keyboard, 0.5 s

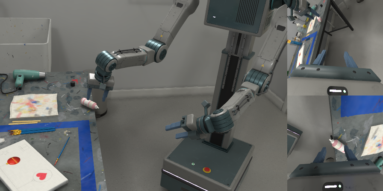R -164 701 1233, -23 95 22, -96 -18 -23, 60. L 170 713 1017, -73 56 39, 67 70 26, 60. Camera 1525, 3 48 88, 100 -7 0

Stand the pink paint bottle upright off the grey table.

R> a14 f29 w7 i25 q26 j8
